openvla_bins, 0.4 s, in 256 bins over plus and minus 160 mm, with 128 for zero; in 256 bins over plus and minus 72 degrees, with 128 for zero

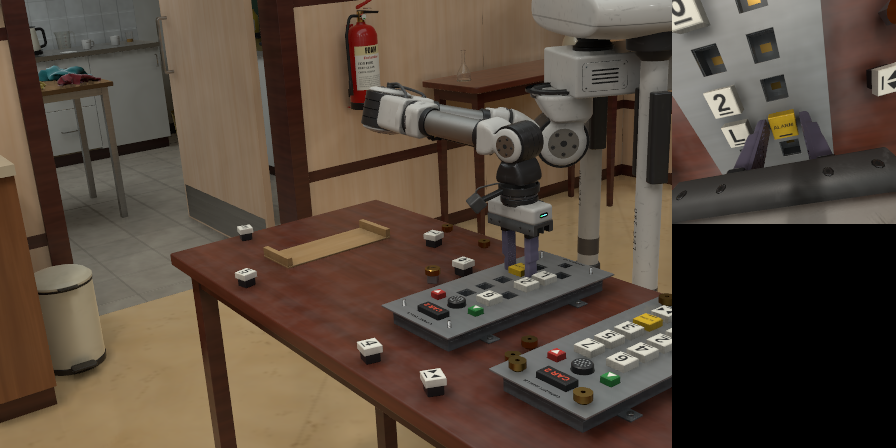R 325 74 1460, 9 95 31, -54 -22 81, 39. Base. Camera 585, -8 -95 -30

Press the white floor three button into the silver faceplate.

102 87 132 129 137 131 111 128 128 128
